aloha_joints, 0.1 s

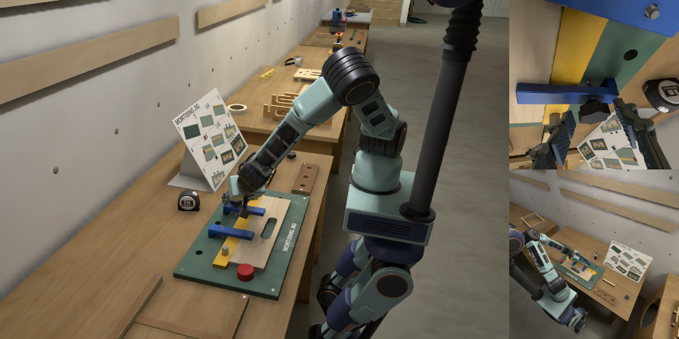R joints -75 48 -44 127 -33 26 -51, 439 50 923, 37 -61 -70, 85 53 0, 58. Torso joints 401. Base. Camera 92 1099 1615, 24 -85 -47, -96 -28 2
[-1.300, 0.829, -0.776, 2.213, -0.578, 0.450, -0.896, 0.42, 0.401, 0.000, 0.000, 0.000]

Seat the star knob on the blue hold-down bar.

[-1.149, 0.695, -0.697, 2.221, -0.559, 0.435, -1.026, 0.42, 0.401, 0.000, 0.000, 0.000]
